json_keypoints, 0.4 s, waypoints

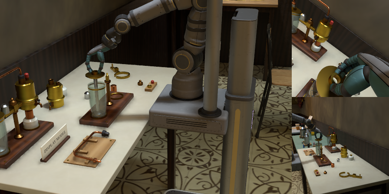R 397 171 220, 1 21 -98, 100 -3 0, 21, tips 12 23 104, 20 56 105, 5 56 105. Base. Camera -230 1491 733, 28 -87 -40, -96 -29 -3
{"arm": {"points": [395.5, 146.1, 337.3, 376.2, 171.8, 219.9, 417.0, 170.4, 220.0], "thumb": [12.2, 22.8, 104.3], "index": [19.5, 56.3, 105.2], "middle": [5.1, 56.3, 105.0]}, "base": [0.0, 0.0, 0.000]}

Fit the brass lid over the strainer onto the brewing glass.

{"arm": {"points": [396.6, 152.3, 336.0, 384.7, 174.0, 217.9, 411.2, 173.1, 218.0], "thumb": [13.7, 38.3, 99.9], "index": [18.5, 48.3, 103.0], "middle": [5.0, 49.6, 102.6]}, "base": [0.7, 0.5, 0.001]}
